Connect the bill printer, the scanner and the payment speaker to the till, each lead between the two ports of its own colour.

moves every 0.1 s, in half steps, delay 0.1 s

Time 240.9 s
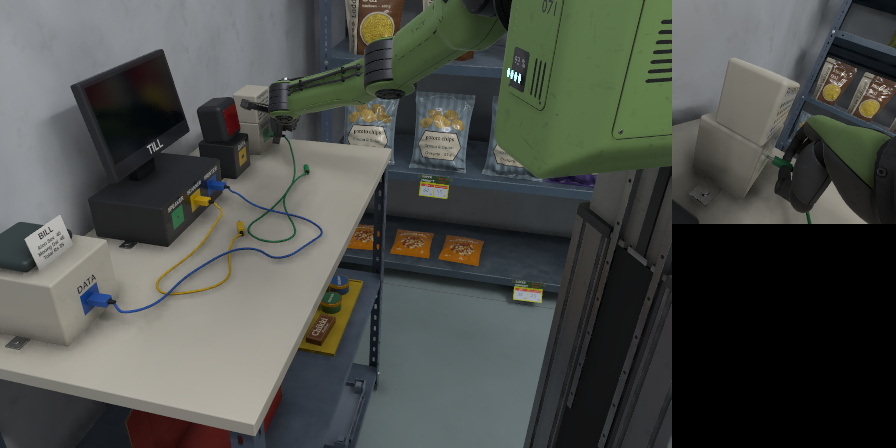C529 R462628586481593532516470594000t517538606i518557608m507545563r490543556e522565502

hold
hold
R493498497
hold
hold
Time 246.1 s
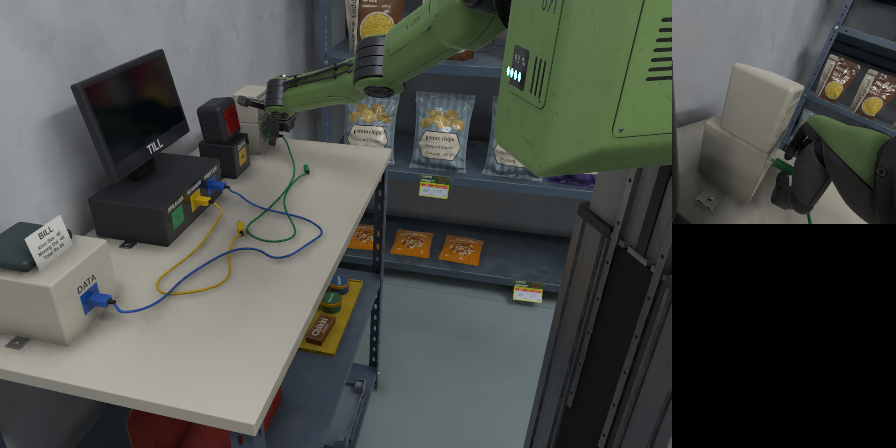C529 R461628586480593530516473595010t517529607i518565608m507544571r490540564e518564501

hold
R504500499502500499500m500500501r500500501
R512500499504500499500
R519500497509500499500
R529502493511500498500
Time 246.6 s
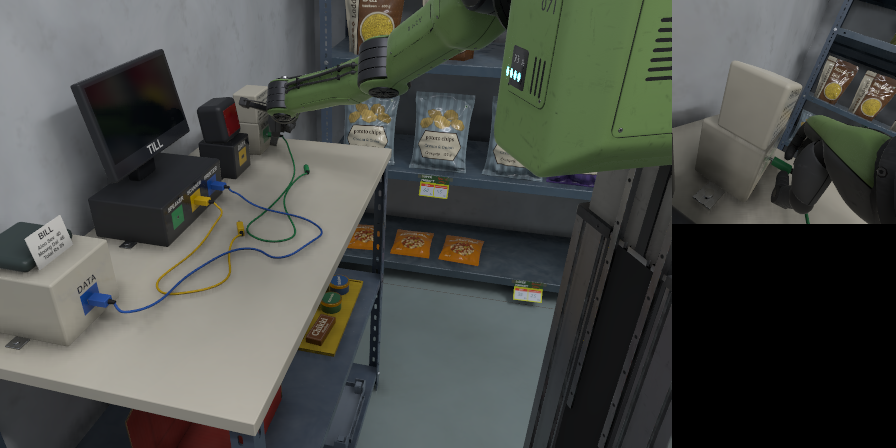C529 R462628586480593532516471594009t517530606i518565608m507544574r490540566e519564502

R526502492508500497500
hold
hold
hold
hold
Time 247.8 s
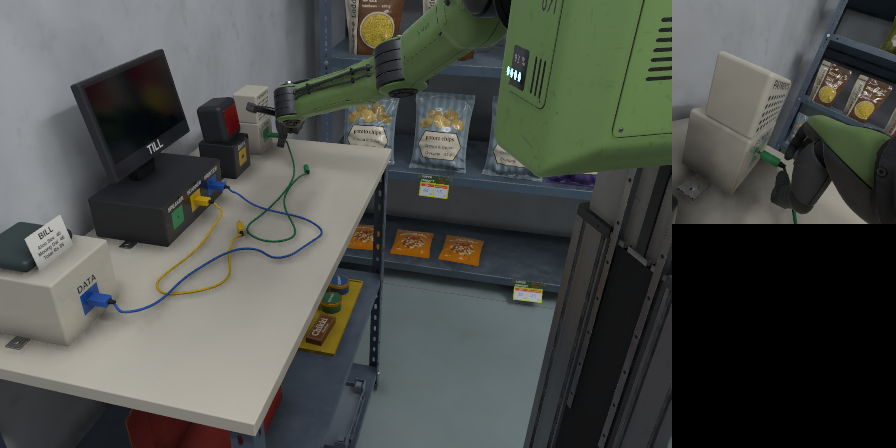C529 R466629585482592536518467593009t518530606i518565608m507544574r490540566e526565504

R499500498498504501500
hold
hold
hold
hold
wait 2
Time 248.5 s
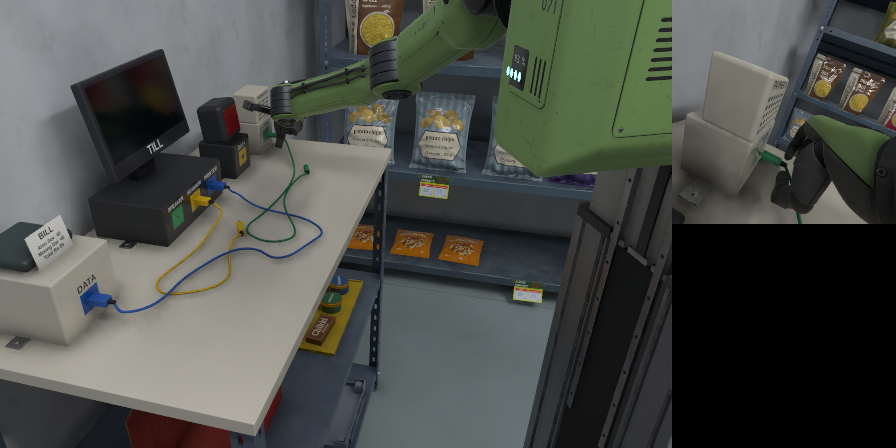C529 R465629585481592535523469592009t518530606i518565608m507544574r490540566e524565503

R500498500
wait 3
Rt500505500i501495500
hold
Ri501495500
Ri500495500
Ri500495500
Rt500502500i500495500
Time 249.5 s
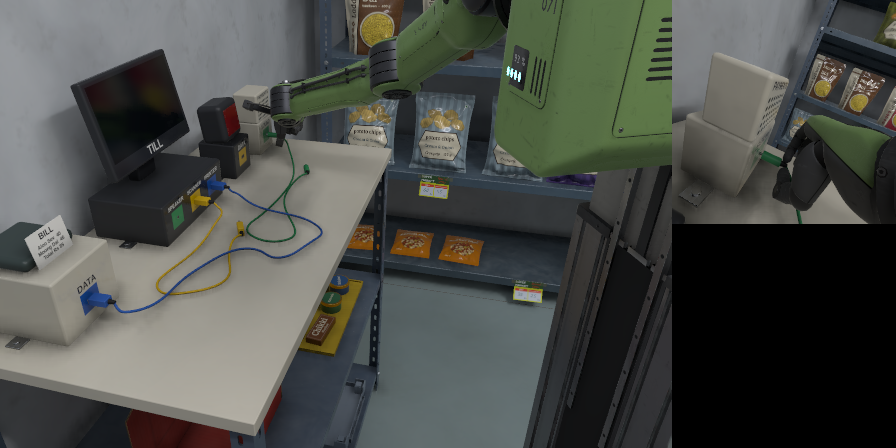C529 R465629585481592535523469592002t517534607i519558608m507544574r490540566e524565503

Rt500503500i500500499
Rt500504500i500501500
Rt500504499
Rt500504499
Rt500505499
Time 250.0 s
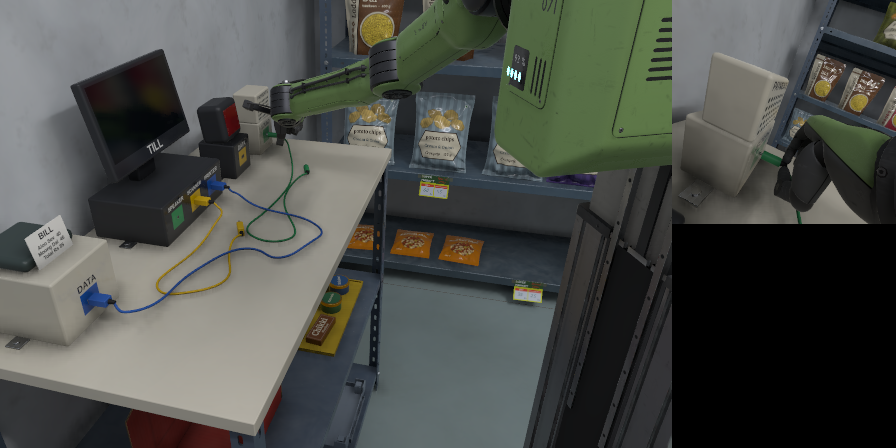C529 R465629585481592535523469592000t517536607i518557608m507544574r490540566e524565503

hold
Rt501501499i500498499
Rt501504497i501495498m500500499r500500499
Rt502508495i502491496m500500497r500500497
Rt502510494i502490495
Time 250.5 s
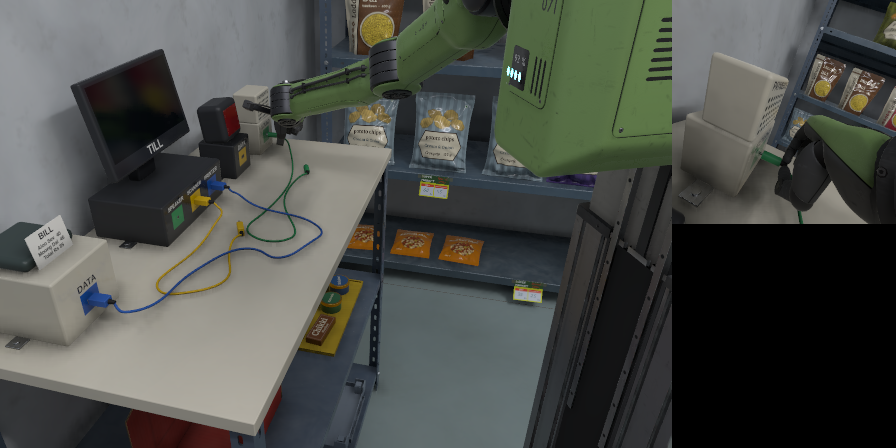C529 R465629585481592535523469592000t517538607i519557608m507544573r490540565e524565503

Rm500500497r500500497
Rt502510494m500500497r500500497
Rm500500497
Rm500500497r500500497
Rm500500497
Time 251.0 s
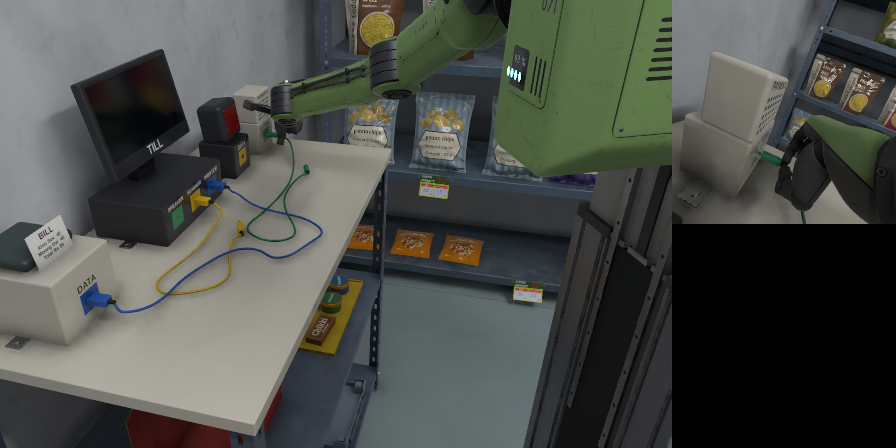C529 R466629585481592535523469592000t517538606i519555607m507544568r490541561e524565503

Rm500500497r500501497
Rm500500497
Rr500501498
R499500498m500501498r500501498
Rr500501499
Rr500501499
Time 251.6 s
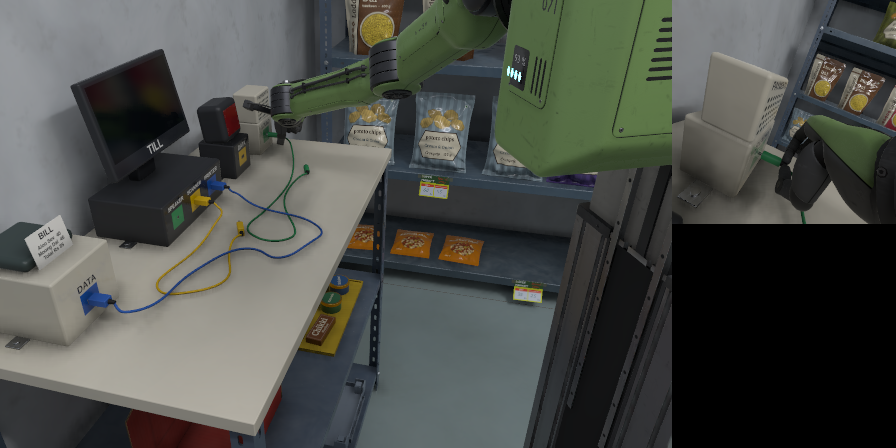C529 R466629585481592535523469592000t517539606i519555607m507544564r490542556e524565503

hold
hold
R496498498t502512493i502490494
R492498498i502489494
R487498499498500501500
R484498498
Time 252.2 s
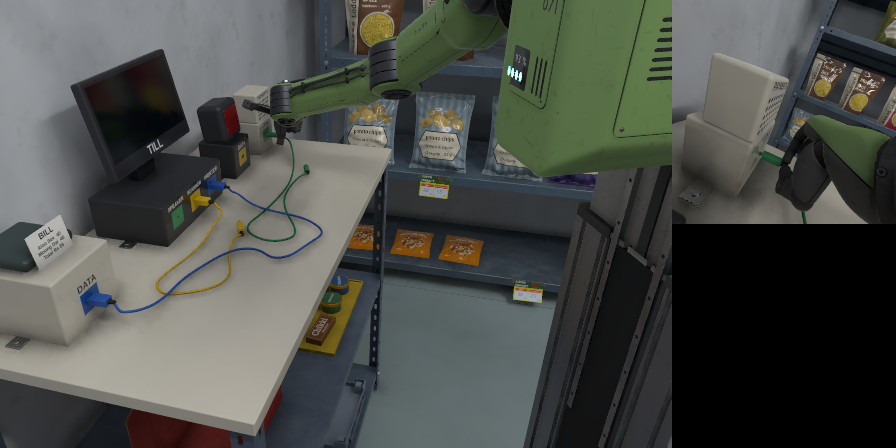C529 R465629585481592534523470593000t516539606i519555607m507545563r490543555e524565503

R482498498498498501500t503512493
R480498499496498501500
R474496498494498502500
R471494496
R471496496497498502500
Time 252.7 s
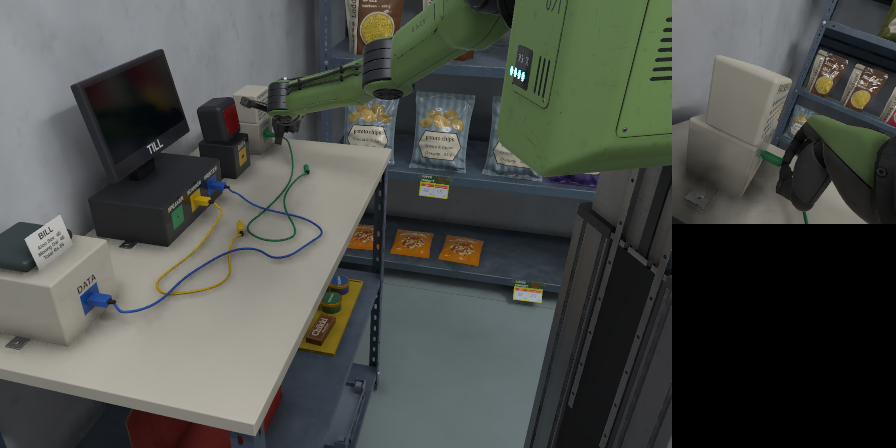C529 R464629584481593532524473593000t516539606i519555607m507545563r490543555e520565501

R470496498495496503500
R467494498
R463494496497496502500
R463496496497496502500
R462494497
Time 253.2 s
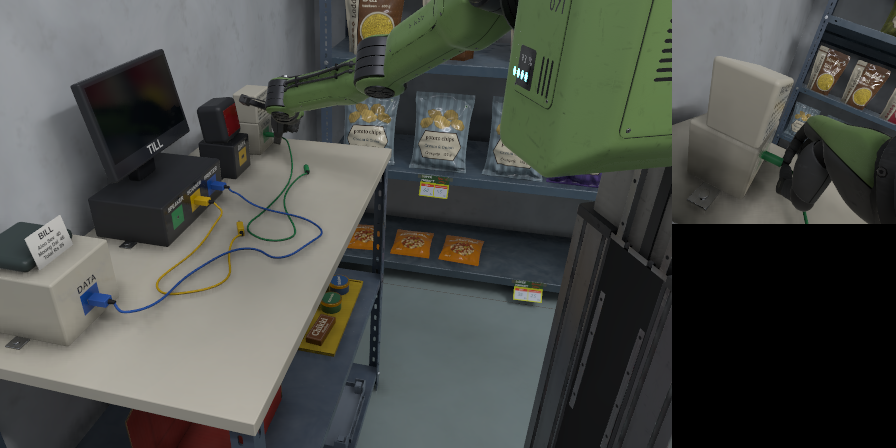C529 R464629585481594529525476594000t516539606i519555607m507545563r490543555e517564500

hold
R489508502499500498500 B500500500
hold
hold
R490502499
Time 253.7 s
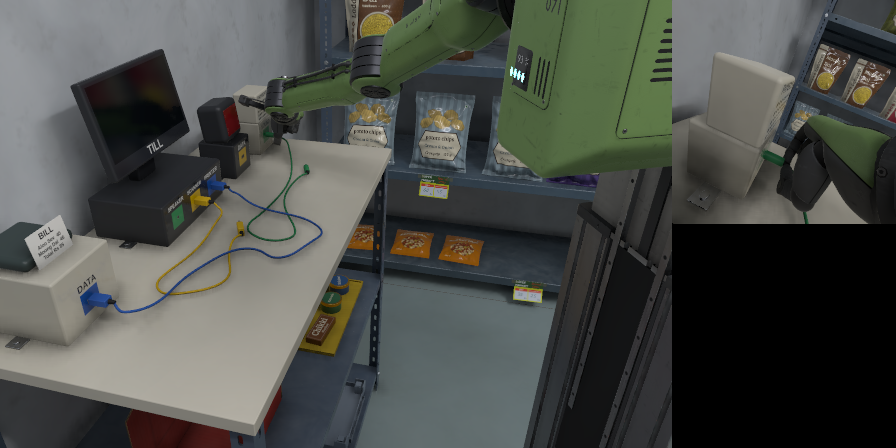C529 R463630585481594529525476594000t515539605i519555607m507545563r490543555e516564500

R490502499
hold
R490502499
R493502500t504508496i502492495m500500501r500500501
Rt503499501i500501499m500499505r500499505
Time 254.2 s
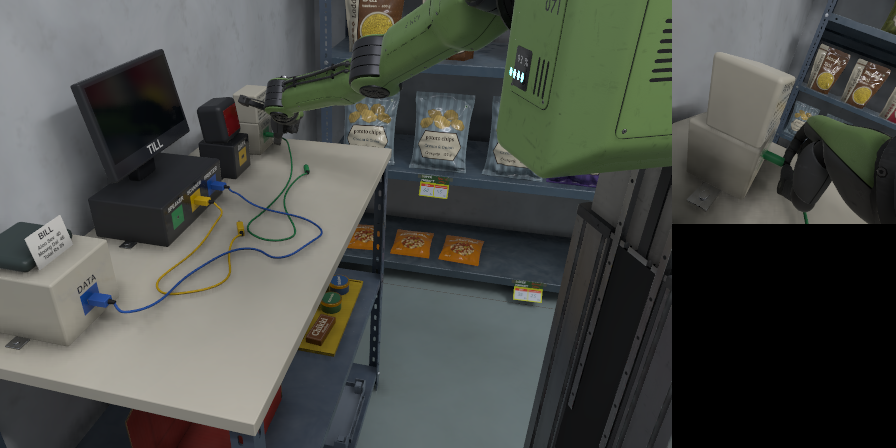C529 R463630585481594529525476594000t515539605i519555607m507545563r490543556e516564500

Rt502491502i498509501m500499509r500497507
Rt502489503i498511501m499501507r500499505
R496502498t501489502i498510501m499500506r500499505
Rt500495500i499504500r500500504
R504496499t500499499i500501500
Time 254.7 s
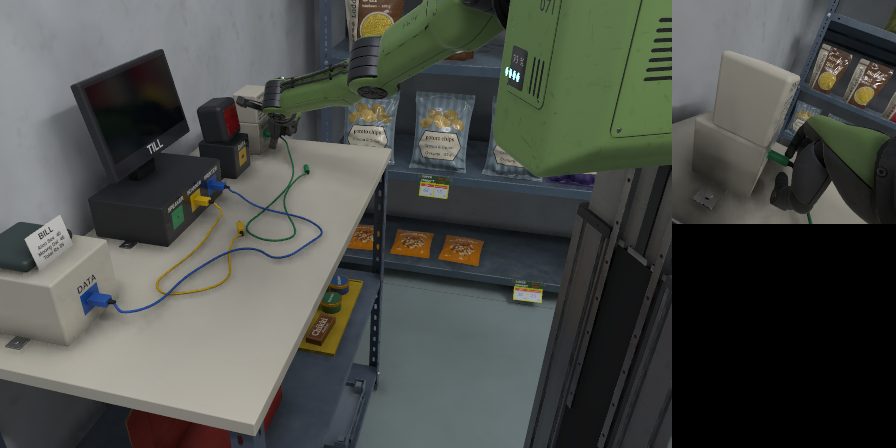C529 R462630585481594528524477594014t518527607i517567608m506544573r490541564e515564500

Ri500499500
R501500502500500500500
R499500498
hold
hold
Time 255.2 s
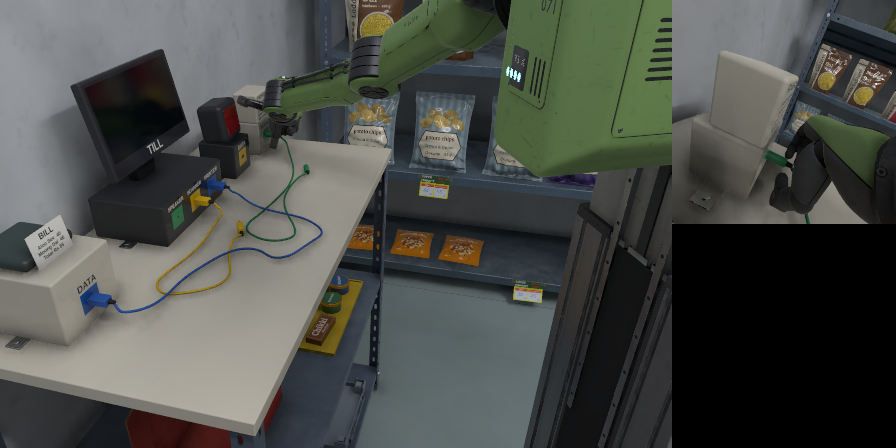C529 R462630585481594529525476594013t518527606i517567608m506544574r490541566e516564500

hold
hold
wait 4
R504488499506500498500
R511476498512500497500
R523470499517502496500
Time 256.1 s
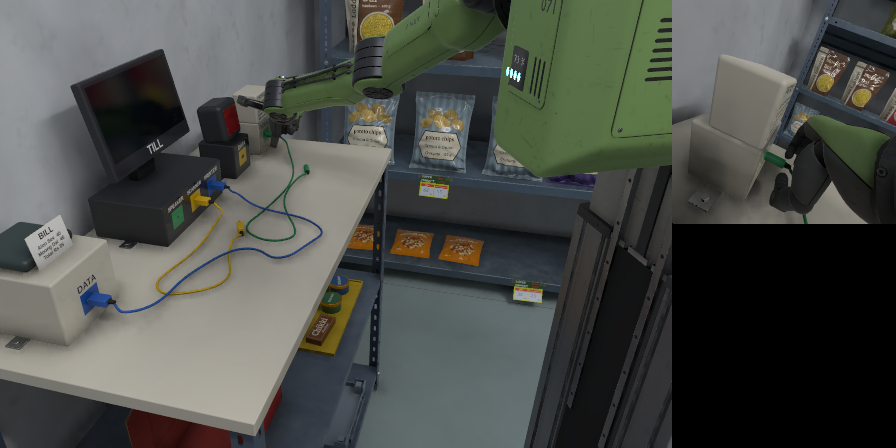C529 R463628585482593531524473593013t518527606i517567608m506544574r490541566e517564501

R532470498517502496500
R533472492518500495500
R533476485518500495500
R537482483516500494500
R537486487514500496500
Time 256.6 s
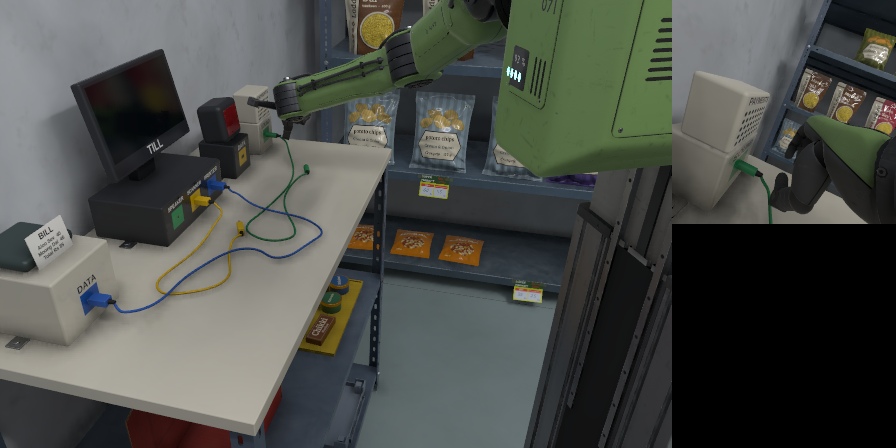C529 R472621584486588546524458587013t518527606i517567608m506544574r490541566e533562508

R538488489512500497500
R537490487512500497500
R533490488511500498500
R528492491508500497500
R516496494
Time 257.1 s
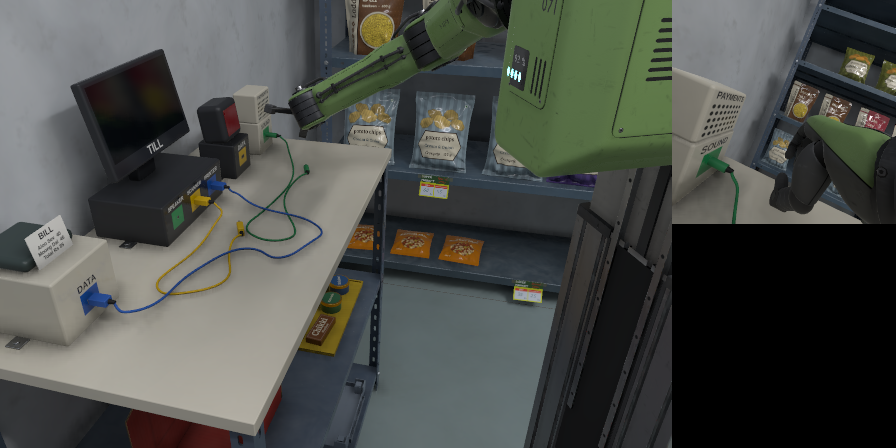C529 R481618581488582556522448582013t518527606i517567608m506544574r490541566e542555513

R506500498502500499500
hold
hold
hold
R499500498
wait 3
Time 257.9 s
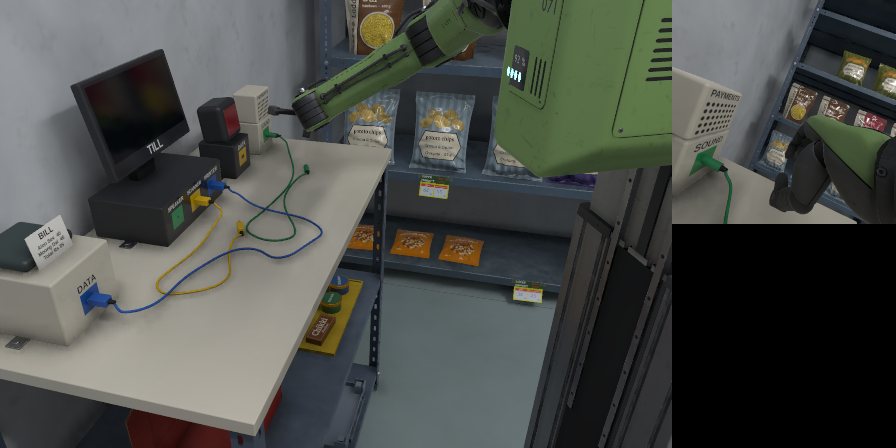C529 R483618581489582557522446582013t518527606i517567608m506544574r490541566e543554514

Rt500500501i500501502m500500501
Rt500494509i499509511m500501512
Rt500480517i501522517m499514535
Rt499468515i505532512m499537546
Rt500469506i505524504m501557535
Rt498482500i505511500m502547514
Rt498492498i503506499m501526501
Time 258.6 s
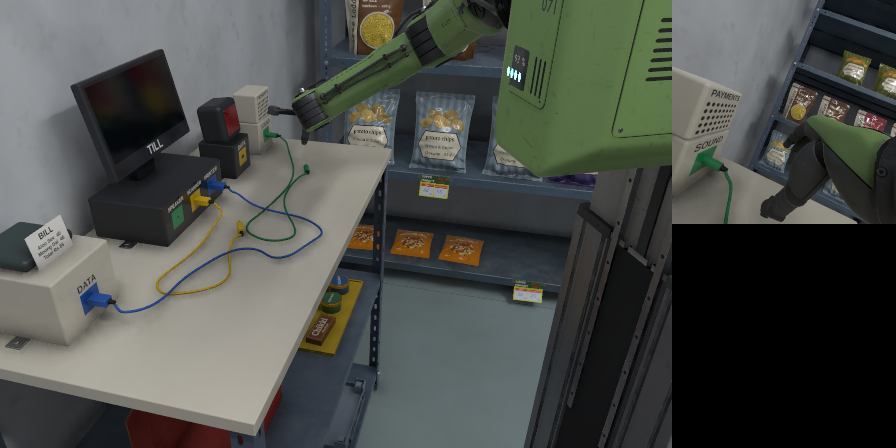C529 R483618581489582557522446582079t517496625i521600625m505580624r490541566e543554514

hold
hold
Rt501504501i498500500m498490501r500499503
Rt503517503i498490503m497490501r500501505
Rt503519503i500490503m498490501r500501505
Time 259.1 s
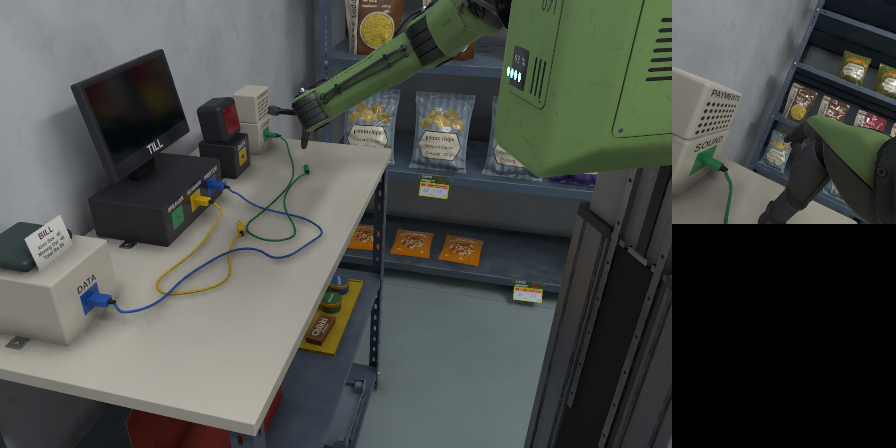C529 R483618581489582557522446582096t516489623i523606624m505603625r490540567e543554514

Rt502518501i501490502m499490500r500501505
Rt502514500i500490502m500491500r499501505
Rt502512498i499490501m500492500r499501504
Rt501508499i499490501m500493500r500500503
Ri500490500m500493500r500499503
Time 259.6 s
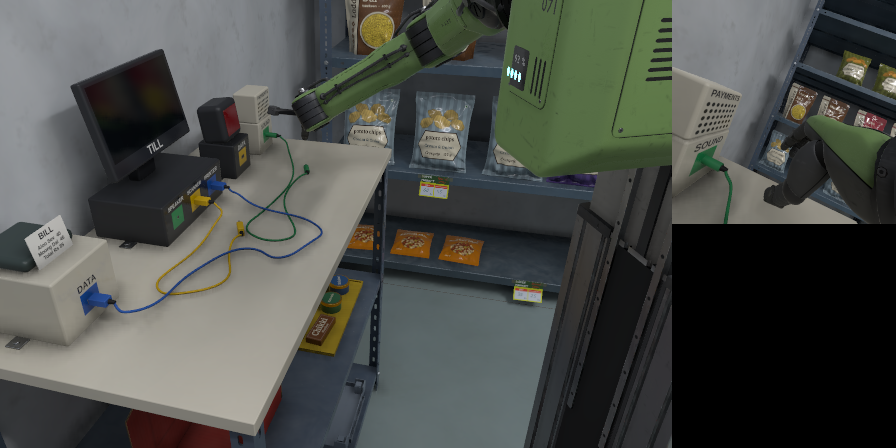C529 R483618581489582557522446582057t520515625i522589628m503586626r489542575e543554514

Rt500501500i500490500m500493500
Ri500490500m500493500r500499503
Ri499492499m500493500
Rm500493500r500499503
Ri500497499m500493499r500499503 B500500499
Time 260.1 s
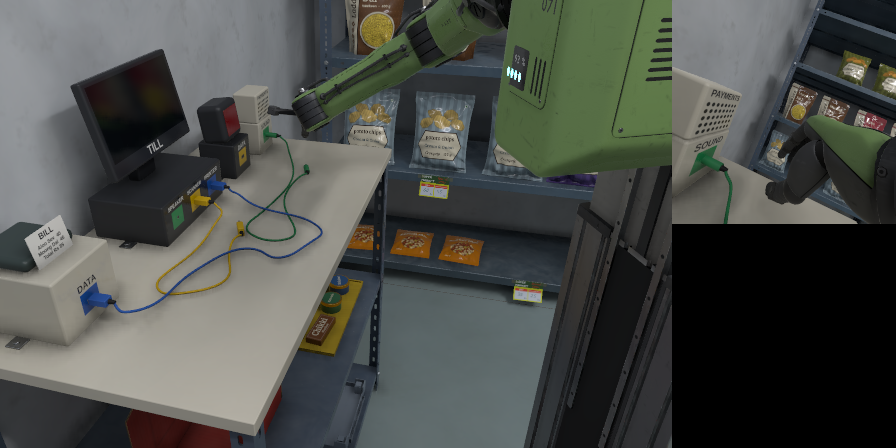C529 R483618581489582557522446582039t520519625i522573628m503575626r489540580e543554514

Ri500496499m501493499 B500500493
Ri500496499m501494499r500499503 B500500485
Ri500496499 B500500483
Ri500497499r500500503
Rr501500503
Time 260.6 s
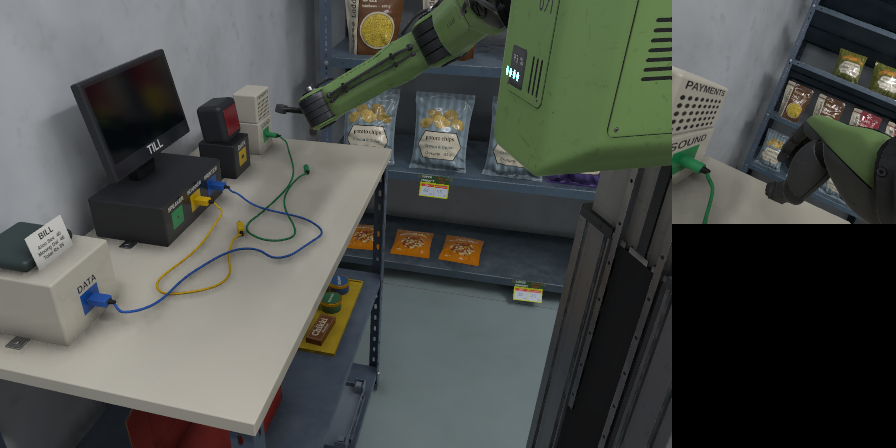C529 R489618584490582557525446581031t520519625i521567626m504565625r489539584e547554515

hold
Rr500500503
Rr500500503
hold
Rr500500503
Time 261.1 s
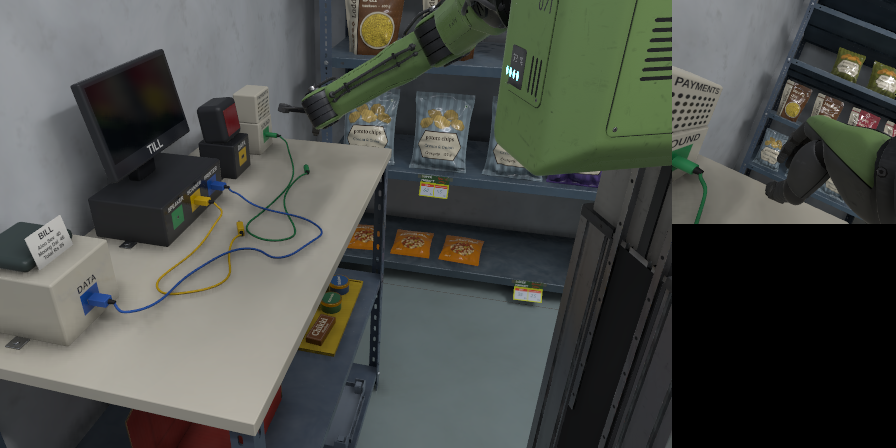C529 R489618584491582557525446581030t520519625i521565626m504565625r490539589e547554515

hold
Rr500500503
Rr500500503
R500498500
R500486500r500500503e500488500
R500470500r500500503e500470500
R502454499r500500503e500456500
R502446499r500500503e501450502
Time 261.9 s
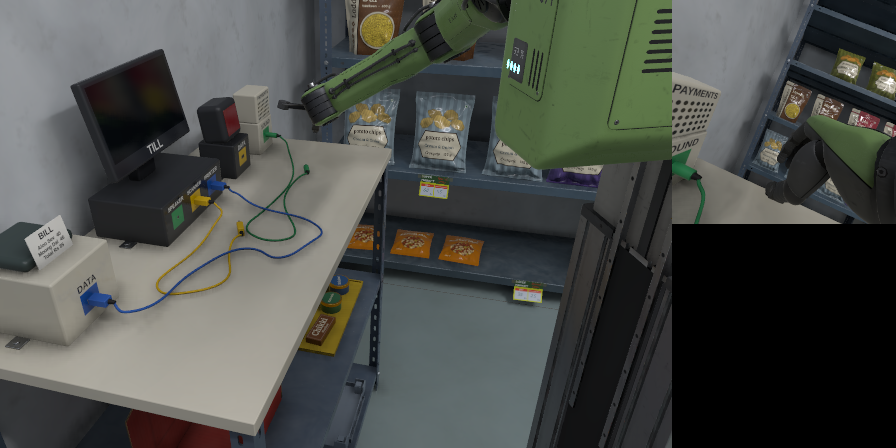C529 R489615584491581557525446581030t520519625i521565626m504565625r490539597e547551515

R501444497r500501503e499450503
R501452497r500501503e500454500
R502464499r500501503e501460497
R503480501r500501503e501478497
Rr500501503
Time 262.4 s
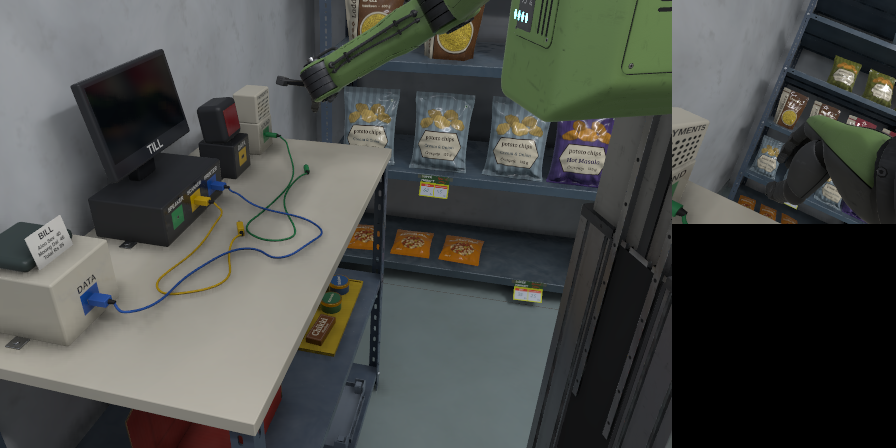C529 R489602584491581557525446580030t520519625i521565626m504565625r490540602e547538515

R500502500r499501503
Rr499501503
Rr499501503
Rr499501503
R497502492498510508500r499501503
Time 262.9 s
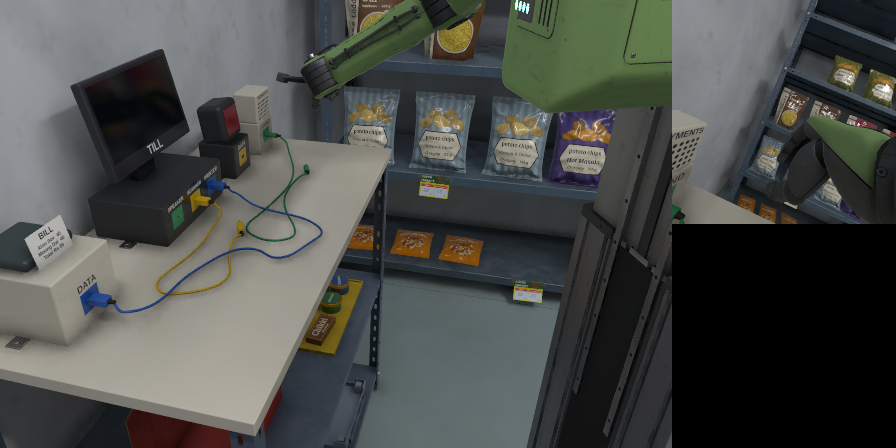C529 R489602584491582557525446581030t520519625i521565626m504565625r489542607e547537515

R494508484497524521500r500501503
R492514477496538529500r500502503
R489516469495544532500r500502503
R485516462493548533500r500502503
R485516459492552532500r500502503
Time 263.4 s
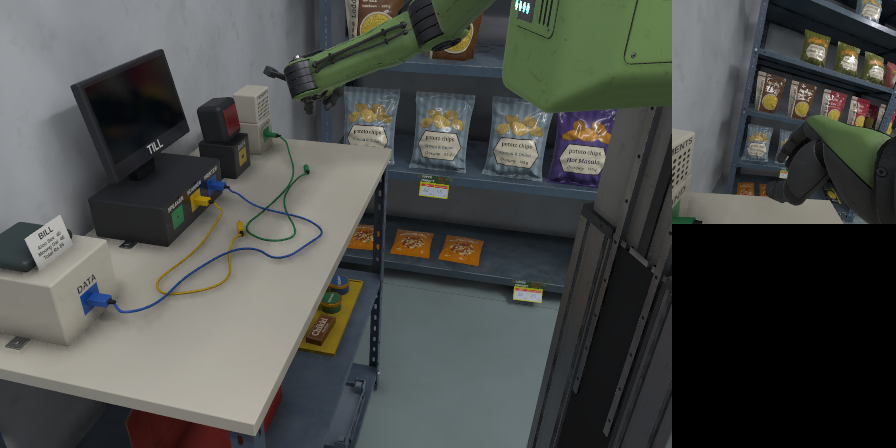C529 R487605578489581557557458571030t520519625i521565626m504565625r488545613e543546510

R485516455493554529500r500502503
R484516451492554524500r500502502
R483514446490554521500
R483514442491556518500
R482514433488558515500
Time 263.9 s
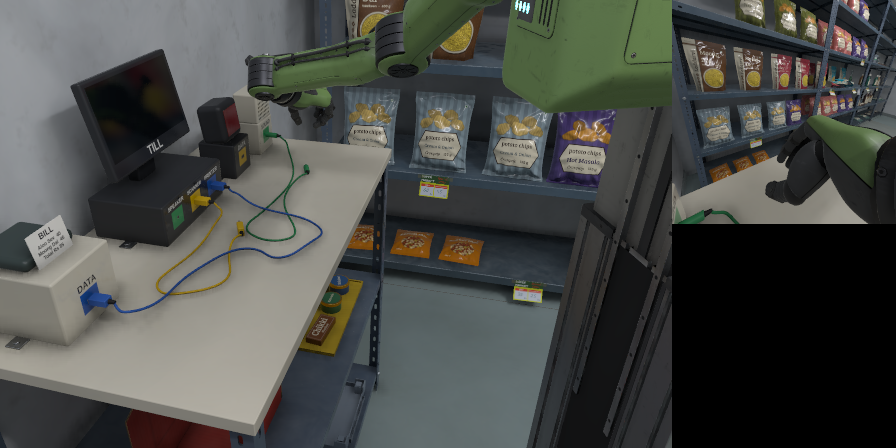C529 R483609565497584554592481534030t520519625i521565626m504565625r488547616e526555500

R479514425486558512500
R475512411483556507500
R471512399479552502500
R466512391477542498500
R465512389476532497500
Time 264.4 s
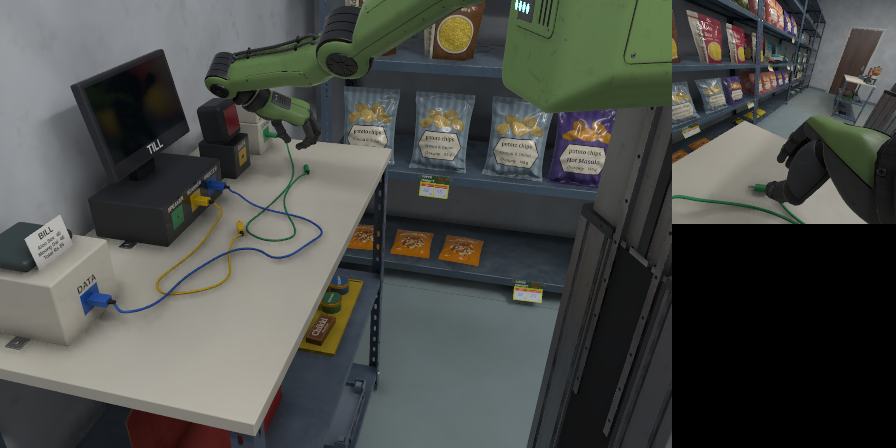C529 R478613541515591538598489487030t520519625i521565626m504565625r488548616e503551488

R464512387475520495500
R464512387475508495500
R462514388477498494500
R461516387478492496500
R457516389482488498500
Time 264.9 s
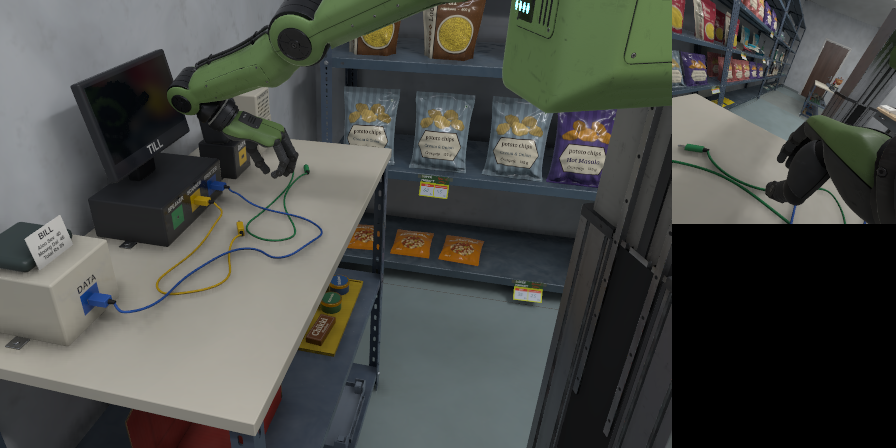C529 R468617510523596515596480480030t520519625i521565626m504565625r488548616e486542475

R454516391484486501500
R453514397486484504500
R454512406488486508500
R464510423491488508500
R474506443494492506500
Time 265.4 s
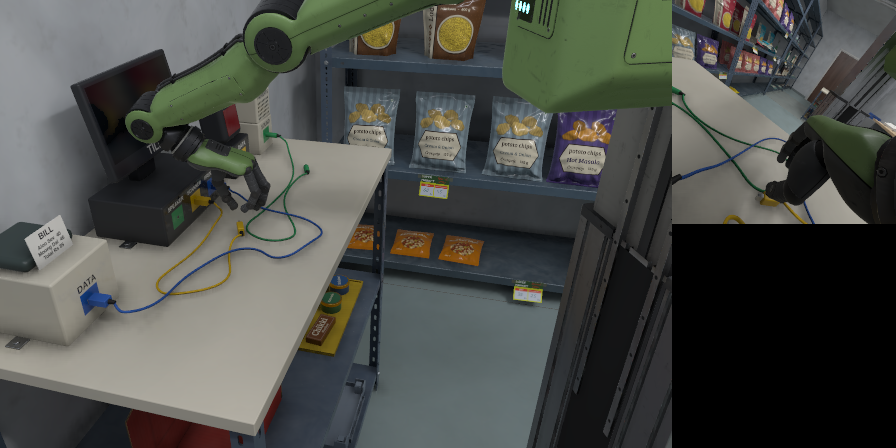C529 R456621483519598506598481495030t520519625i521565626m504565625r488548616e479541459

R485502467495494503500
hold
R500500500500500500500
hold
R500500500
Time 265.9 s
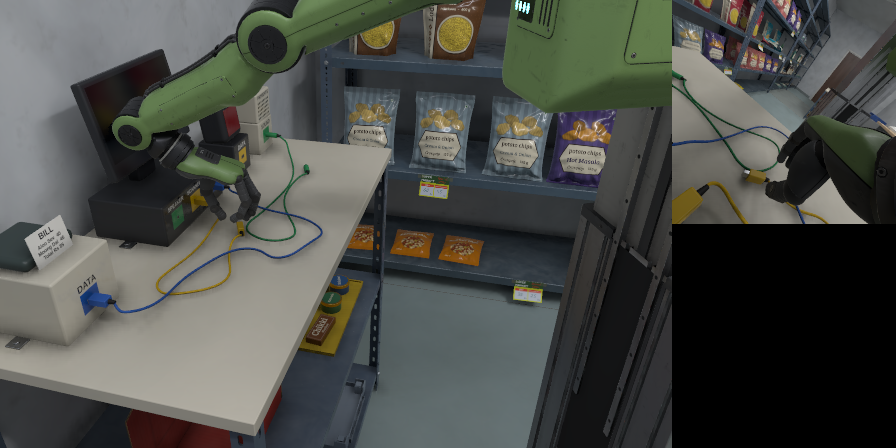C529 R453622477517598504599483499030t520519625i521565626m504565625r488548616e477540455

hold
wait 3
R502510518498494501500
R505520537498486504500
R508522545496482505500
R510520544496480505500
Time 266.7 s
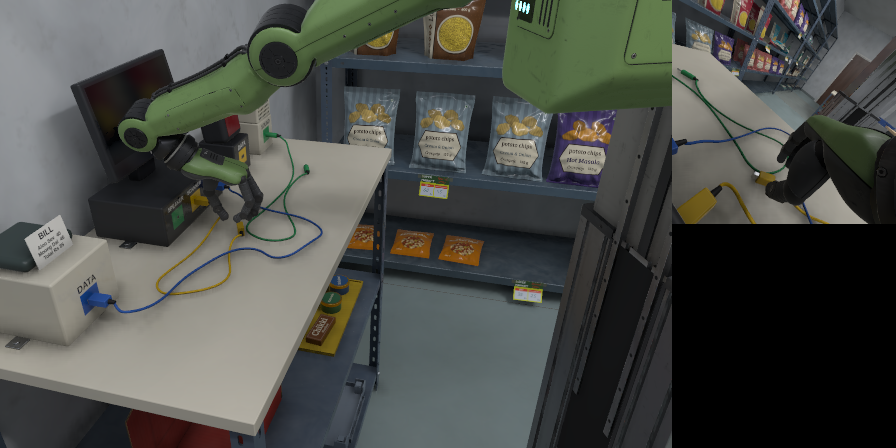C529 R454625482515599504599485506030t520519625i521565626m504565625r488548616e480545457

R514514539498480504500
R517512532499480503500
R509514521502484506500
R503518508505486511500
R499518498507488514500
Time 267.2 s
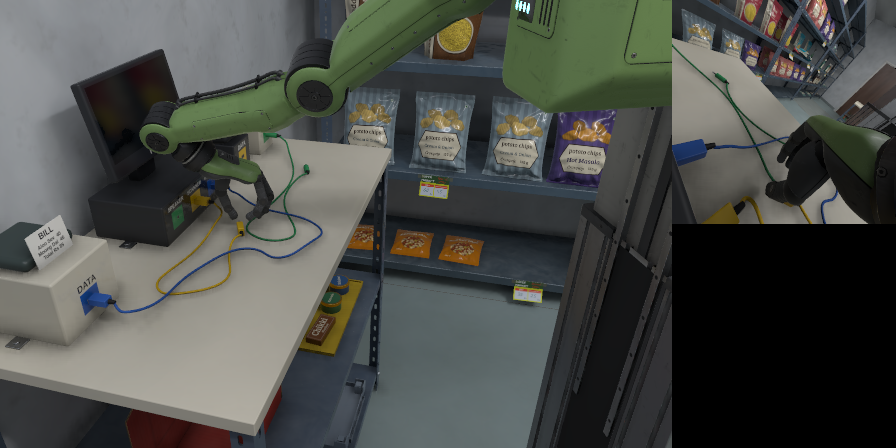C529 R456629490509599505597490522030t520519625i521565626m504565625r488548616e492558462

R499514496506490513500
R497508495503494508500
R493504497
R489500498498502501500
R489494498
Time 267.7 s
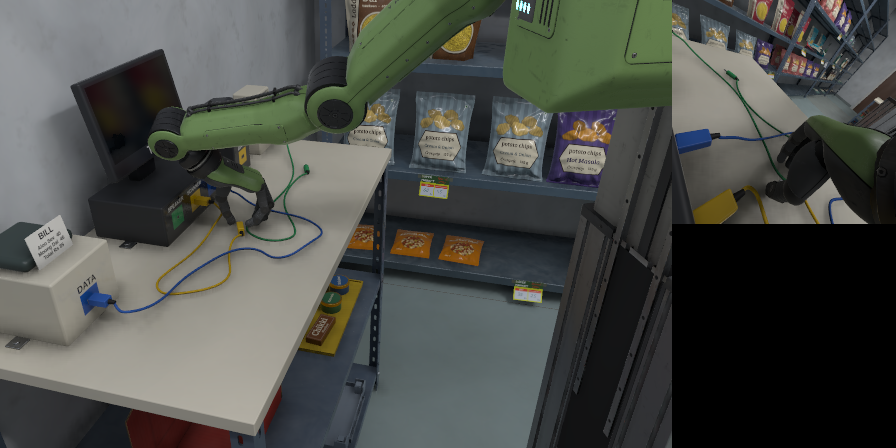C529 R455631489501600508596496528030t520519625i521565626m504565625r488548616e498565462

R491492497
R491492497499502503500
R488492496
R485492496498502501500
R488494496498502501500
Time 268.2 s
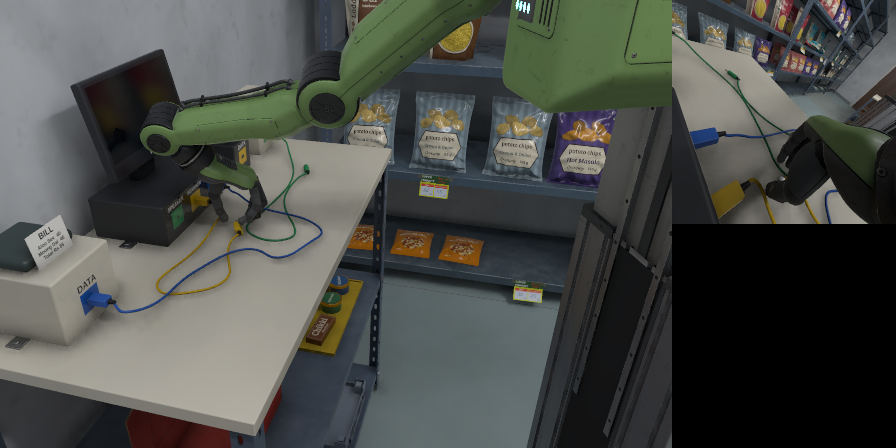C529 R452629488500600508596498526030t520519625i521565626m504565625r488548616e495562462

R488496496498502501500
R488500496498502501500
R488502496498502504500
R488506496
R491508497499502503500
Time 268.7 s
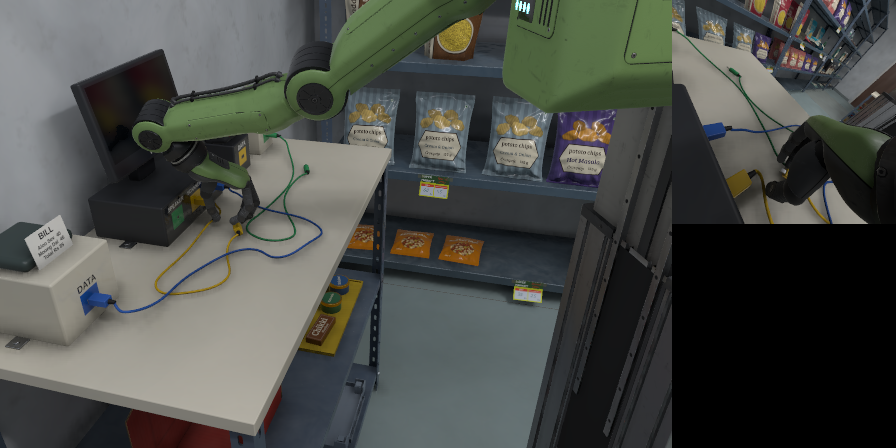C529 R449629487498600506597500524030t520519625i521565626m504565625r488548616e492559461

R494508499
Rm499500501
R500504500500500500500
Rr500501501
Rm500498500r500502502
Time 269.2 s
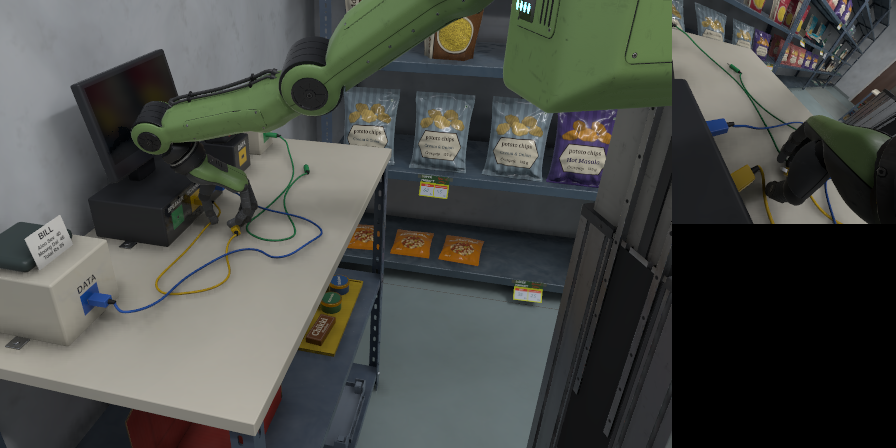C529 R448630487497600505597501524031t520519625i521565626m504566626r488547616e490557460

Rm500497499r500503503
Rt495507500i503499500m503499499r501493490
R503498501t495508500r502488462
R507490500502500496500t496508500r501495452
R514478496502504492500t499505499i500497499m500498499
R519474489500508486500t500503500i499500500m500499500
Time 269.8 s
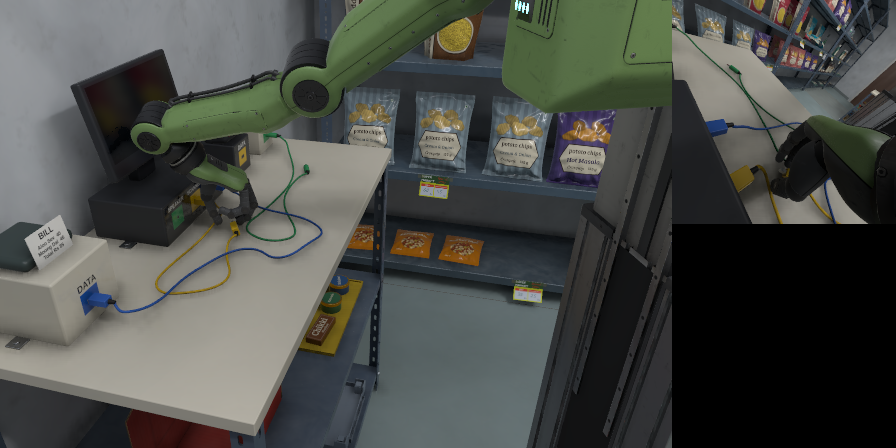C529 R448630487498600506597500524022t515527625i524564626m506565625r490536578e491558460

R519480485498512482500i500501500
R517490482496512483500i500501500
R516494480497512485500
R517494479497512485500
R517496479498510487500
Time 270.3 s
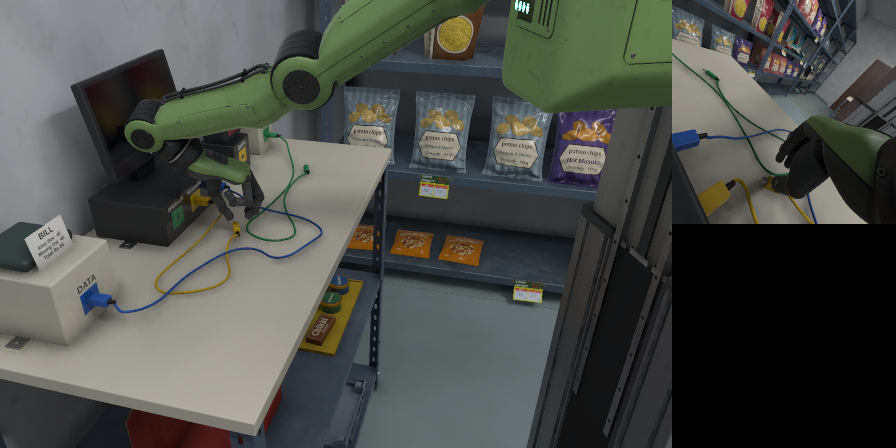C529 R453625483513599504598487514019t515530625i524564625m506564625r490540566e487554459

R514500481499506491500
R509500489
R504500495499502498500e497496499
R502500499
R500500500500500500500
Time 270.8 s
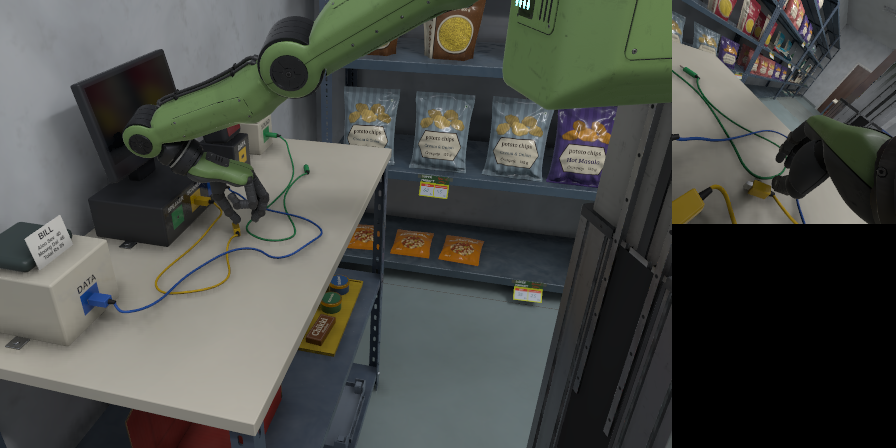C529 R457625480520598502598480509019t515530625i524563625m506564625r490540566e483549457

R498498501
hold
hold
hold
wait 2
R498502511498494504500
